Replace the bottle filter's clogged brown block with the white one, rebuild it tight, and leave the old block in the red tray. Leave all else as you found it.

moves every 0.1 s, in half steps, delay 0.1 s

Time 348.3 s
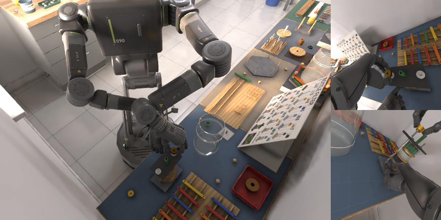C553 R492721357505598481523480405000t532578595i529610621m506540564r490537559l478537554e413643382 L503678338500600500403500523018t515470624i524436625m506437625r489457556l478458551e540612389

L499512502
hold
Ri500493503 L498500501
hold
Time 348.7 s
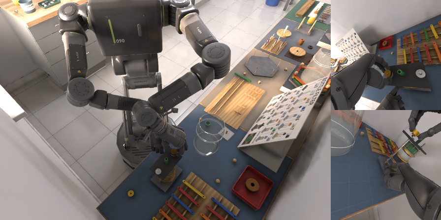C553 R492721357505598481523480405000t532578595i529611621m506540564r490537559l478537554e413643382 L503681338500600500403500523018t515470624i524436625m506437625r489457556l478458551e540613389

hold
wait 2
L498498501500538500500t501487497i498509498m501503499
L498498501500576500500t502484495i498510497m501505498
Ri499492502 L499498502500596500500i498511497e570472532
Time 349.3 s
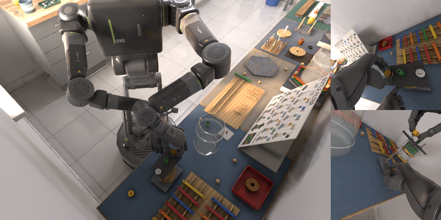C553 R492721357505598481523480405000t532578595i529610621m506540564r490537559l478537554e413643382 L503681338500600500408500538018t515469624i524435625m506437625r489457556l478458551e544612391

L499500502500600500500m500506498
L498498501500600500500
L498498501500598500500t501490497i498509497m500503499e570484546
Ri500492503 L496500501500598500500
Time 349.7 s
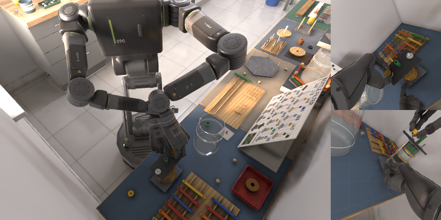C553 R492721357505598481522480405000t532578595i528610621m506540564r490537559l478537554e413644382 L504681338500600500452500588018t515469624i524435625m507437625r489457556l478458551e559607399

Ri500491503e500500500 L495500503500600500500e558484547
L495500503499598502500t502488497
L497500503501592502500t502485496i499510497m500505499
L498500501500562500500t503484495i499511497m500505498
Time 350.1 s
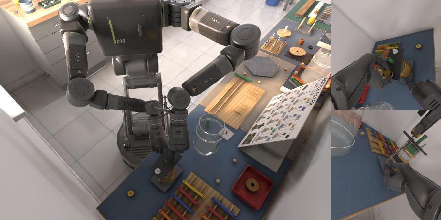C553 R492721357505598481522480405000t532578595i528610621m506540564r490537559l478537554e413643382 L503681338500600500518500598019t515470624i523436625m507437625r489457556l478458551e568604407

hold
L495500503500506500500
Ri500491503
hold
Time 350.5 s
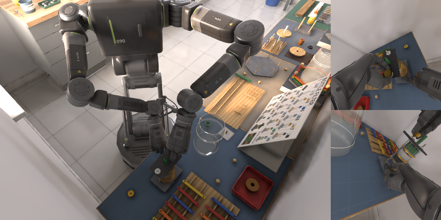C553 R492721357505598481522480405000t532578595i529610621m506540564r490537559l478537554e413643382 L503681338500600499537501593018t515470624i523436625m507437625r489457556l478458551e569604408

Ri500491504 Lt502486496i499510497m500504499
L498500501t501493499i499504499m500502500
L498500501500496500500t500501500i500499500m500499500
Ri501493503 L497500503502470501500t500501500
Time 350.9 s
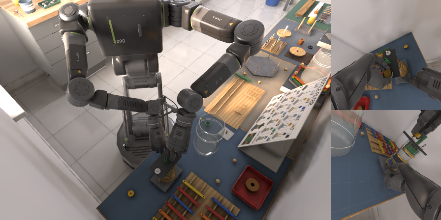C553 R492721357505598480522480405000t532578595i528610622m506540564r490537559l478537554e413643382 L504680338500600499537501593020t515471624i523435625m506436625r489457556l478458551e569604408

Ri500491503 L497500503502432501500t500502500i500498500m500498500
Ri500490503 L496500501500404500500t500502500i500498500m500498500
Ri500489503 L496500501501388498500t500503500i500497500m500499499e445522452
Ri500490503 L498498499501382498500
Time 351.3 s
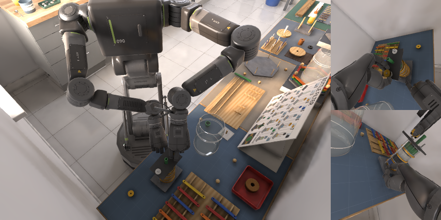C553 R492721357505598480522480405000t532578595i529609622m506540564r490537559l478537554e413643382 L503681338499600501481499598025t515473624i524432625m507432625r489457556l478458551e563608402

Ri500491502 L498496499499380498500i500499500m500500499e418516443
Ri500492502 L498498499499378498500i500501500
Ri500493502 L498496499499378498500i500501500r500501501l500501501e406522450
L498494499499380498500t500501500m500499501r501503503
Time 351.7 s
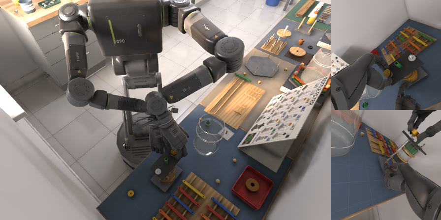C553 R492721357505598480522480405000t532578595i529610621m506540564r490537559l478537554e413643382 L503681338499600500416499554027t515474624i524432625m507432624r489457556l478458551e547612392

L499496502501380498500r500502506l501502505e407506462
Ri500492502 L499498504501380498500i500499500r500501505l501501503e409484469
L499494502499382498500t500501500r500500503l501501506
L498494501501402498500r500500502
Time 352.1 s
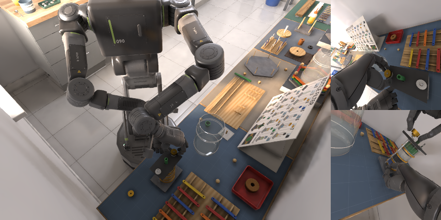C553 R492721357505598480522480405000t532578595i529610621m506540564r490537559l478537554e413643382 L503681337500600499403499475028t515475624i524431625m507431625r490460562l478460555e530612386

L499498504502446501500r500500502l501501504
Ri499492503 Lr500500502l500500502
Lr500500502l500500501
Lr500500502
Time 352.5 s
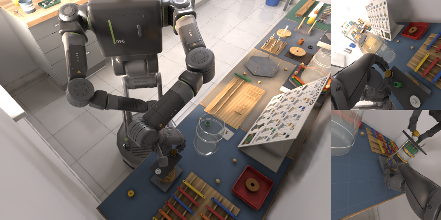C553 R492721357505598481523480405000t532578595i529610621m506540564r490537559l478537554e413643382 L503681338499600500412499452029t515475624i524431625m507431625r490460564l478461559e527615385

Ri499492503 Lt500498500i500502500m500503500r500500502
L500498500t500496500i500505500m500505500
L502498501m500505500
Ri498491503 L502498501500502500500t500496500i500505500
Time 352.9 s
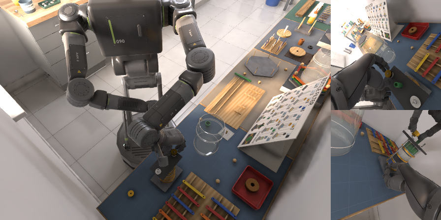C553 R492721357505598481523480405000t532578595i529611621m506540564r490537559l478537554e413643382 L503681338499600500412500453022t515472624i524435625m507436625r490460566l478461559e527615385

L502498501500508500500t501498499i500501499m500501499e504492501
L502498501498542499500t501491498i499504499m500503498r500500498l501500499e518480501
R496508505505500504500 L501498502498584499500t502485496i499506498m499506497r500500497l501500497
L501498502500610500500t502484496i499507498m499507498
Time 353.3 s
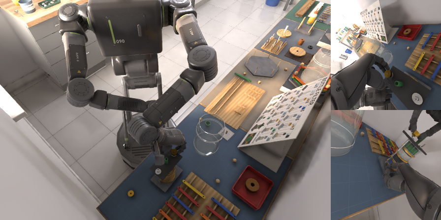C553 R492721357505598481523480405000t532578595i529610621m506540564r490537559l478537554e414643382 L504681337500600499402499479019t515471624i523436625m506438624r490460565l479461558e531611386

Ri499490503 L501498502501616498500i499508498r500500497e567464520
L499498502500616500500t500484495m500506498r500500497l501500498
L499498502500616500500l501500498e576464533
L499498502500618500500r500500497l500500498
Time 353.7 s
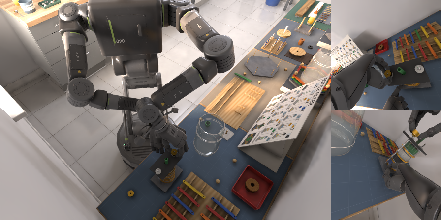C553 R492721357505598481523480405000t532578595i529610621m506540564r490537559l478537554e414643382 L504681338500600500417500556018t516470624i523436625m506439624r490460561l479461555e545605391

Ri498490503 L499500502500616500500t499485496l500500498e581472547
L498500501500616500500
L498500501500614500500i499509497r500499497l500499498
R495508505 L497500503500610500500e563490550
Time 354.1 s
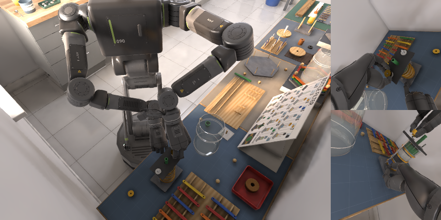C553 R492721357505598481523480405000t532578595i528610621m506540564r490537559l478537554e414643382 L504681338500600500482500598018t515469624i524436625m506438625r490460559l479460553e561601401

L497500503501608502500e541478538
L497500503501580502500t499486495m500508497r500499499l500499499e519470522
L498500499499540502500
Ri499491504 L498500501
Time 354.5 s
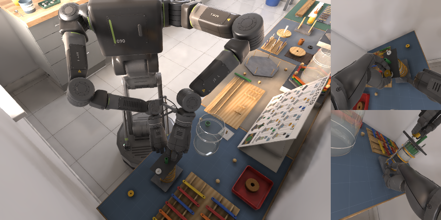C553 R492721357505598481523480405000t532578595i528609621m506540564r490537559l478537554e413643382 L504681338500600499536500593017t514469624i524436625m506437625r490459557l478459552e566596406

Lr499499499l500499499
hold
Ri500492503
Lt501490498i499506499m500506498r500499500
L498500499502496501500t500497500i500502500m500502500r501500500
L498500501502486501500t500501500i500499500m500499500e502522499
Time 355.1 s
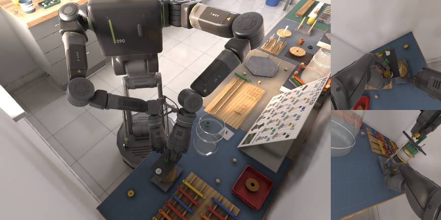C553 R492721357505598481523480405000t532578595i529610622m506540564r490537559l478537554e413643382 L504681338500600499537501593018t514470624i524436625m506437625r490458556l478458551e566596406

L498500501502448501500t500501500m500499500r500501500e504554495
Ri499492502 L498500501502408501500t500502499i500498499m500498499
R495510503 L498500499500384500500t500503500i500498500m500499500
L499500498498380499500i500497500m500499499e432520444
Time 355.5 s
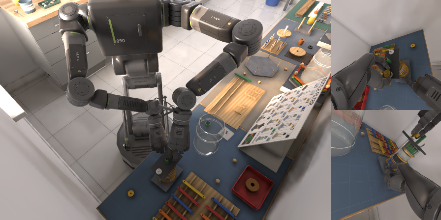C553 R492721357505598481523480405000t532578595i529609622m506540564r490537559l478537554e413643382 L504681338499600500497500600023t513472624i524434625m506434625r490459556l478458551e564605403

Ri499492502 L499498498498378499500
L498496499500378500500i500499500r500500501l500501501e413518445
Re499504502 L498498501501380498500t501501500m500498500r500501504l500502503e407512448
L498498499501380498500l501503504
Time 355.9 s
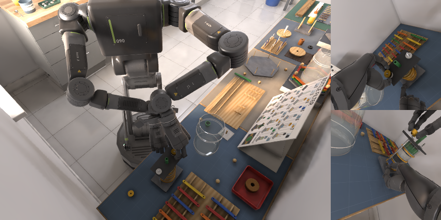C553 R492721357505598481523480405000t532578595i529609621m506540564r490537559l478537554e414643382 L504681338499600499426499567026t513474624i524431625m506433625r490459557l478458551e548608392

L498498501501378498500t501502500r500501506l501502505e412530464
L497496503502378501500l501500503e417518471
L497498503502382501500r500500504l500500503
L498496501501394498500t501500500r500500502l500500503e432520484
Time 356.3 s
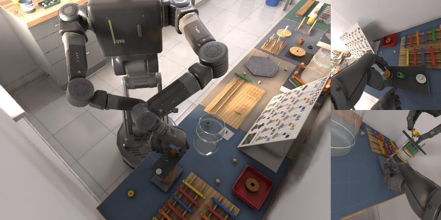C553 R492721357505598481523480405000t532578595i529610621m506540564r490537559l478537554e413644382 L504681338499600500400499491029t514475624i524431625m506431625r490460563l479461556e532612386

L499498504501434498500r500500502l500500502
L499498502501474498500i500499500r500500502l500500502
L499498502500496500500
hold
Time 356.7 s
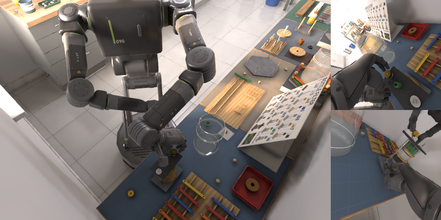C553 R492721357505598481523480405000t532578595i529610621m506540564r490537559l478537554e413644382 L504681338500600500412500452029t515475624i524431625m506431625r490460565l478461559e526614385

Lt500501500l501500500
Lt500496500i499504500m500504500
L501498502500502500500
Li500504500
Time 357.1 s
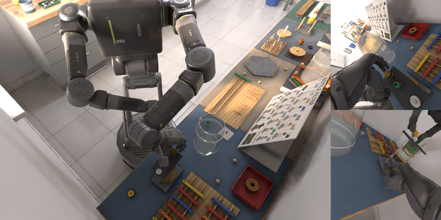C553 R492721357505598481523480405000t532578595i529610621m506540564r490537559l478537554e413644382 L504681338500600500412500453025t515473624i524433625m506434625r490460566l479461559e527614385

Ri499492503 L501498502500502500500t500501500m500501500
L499498502500530500500t500496499i500501500
L499498502500572500500t501490498i499503499m500503499r500500497l500500498
L501498502500604500500t501484496i499506498m500506498e558466514
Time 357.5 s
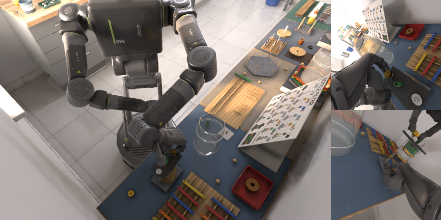C553 R492721357505598481523480405000t532578595i529610621m506540564r490537559l478537554e413644382 L504681338500600500404500473021t515472624i524435625m506435625r490460565l479461559e530612386

L501498502500616500500t501485496r500500497l501500497
L501498502500618500500t500485496i499507498m500506498r500500497e572458524
L501498502500618500500i499507498r500500497l501499498
L501498502500616500500r500500497l500500498e579468538
